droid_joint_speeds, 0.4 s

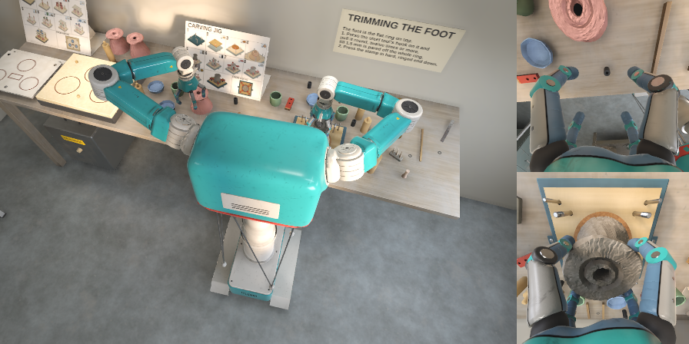R joints 73 55 -66 122 86 -91 40, 376 -180 138, 0 0 -100, 75 66 0, 96, tips 0 -57 124, 52 0 123, 0 52 123, -59 0 123. L joints 72 95 -68 126 -80 82 -7, 357 376 187, 0 1 -100, 58 -82 -1, 90, tips 0 52 123, 51 0 123, 0 -52 123, -52 0 123. Torso joints 398. Base. Camera -571 -129 1256, 50 11 -86, 22 -98 0

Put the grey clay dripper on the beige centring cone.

[-0.01, 0.01, 0.01, 0.01, 0.00, 0.02, -0.01, 0.12, 0.000, -0.023, -0.001, 0.033, 0.000, 0.000, 0.000, 0.037, -0.001, -0.030, 0.000, 0.001, 0.00, 0.00, 0.00, 0.00, 0.00, 0.00, 0.00, 0.28, 0.000, 0.000, 0.000, 0.000, 0.000, 0.000, 0.000, 0.000, 0.000, 0.000, 0.000, 0.000, 0.000, 0.000, 0.000, 0.000]
